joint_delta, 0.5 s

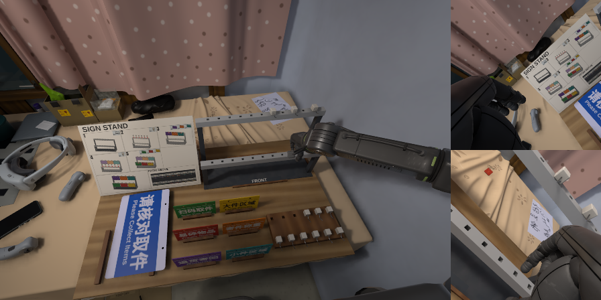R joints 61 64 -84 106 35 -55 59, 531 -308 274, 0 -11 -99, 100 -1 1, 19, tips 13 18 104, 13 61 105, 5 37 62, -8 34 55, -18 33 50. L joints 72 135 -45 141 114 -63 16, 266 385 582, 0 0 -100, -100 0 0, 81, tips 13 10 103, 18 -89 104, 3 -90 105, -11 -90 102, -24 -88 86. Torso joints 915. Base. Head -8 50. Camera 128 -11 821, 64 -9 -77, -14 -99 0

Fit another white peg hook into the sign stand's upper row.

R328578474532285613659500t500500500i500500500m500500500r500500500l500500499 L499500500500499500501500
